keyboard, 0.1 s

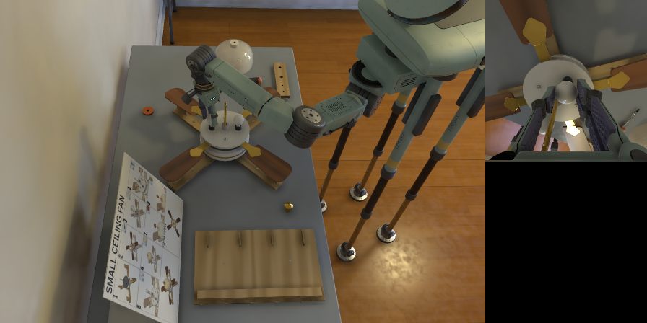R -51 1103 1031, 11 99 0, -52 6 85, 36. Base. Camera 2042, 4 79 61, 100 -5 0

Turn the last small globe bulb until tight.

> i1 e12 x3
